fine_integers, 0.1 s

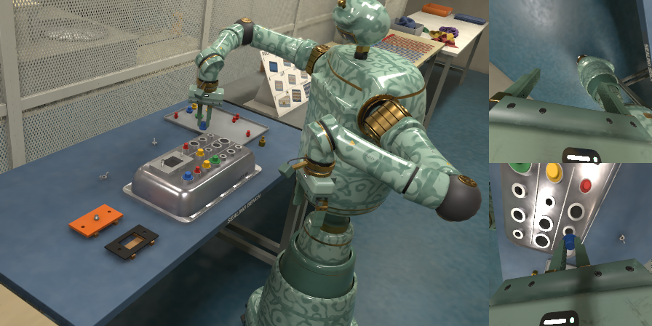R 447 -209 161, -2 0 -100, 98 -21 -2, 16. L 294 382 211, 0 0 -100, 0 -100 0, 110. Base. Camera 729 1237 839, -26 -84 -48, -97 21 15
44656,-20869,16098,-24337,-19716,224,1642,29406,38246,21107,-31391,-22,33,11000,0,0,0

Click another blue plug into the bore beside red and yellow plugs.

47021,-17935,15089,-24349,-19731,88,35,29375,38263,21111,-31405,-21,28,11000,8,1,1
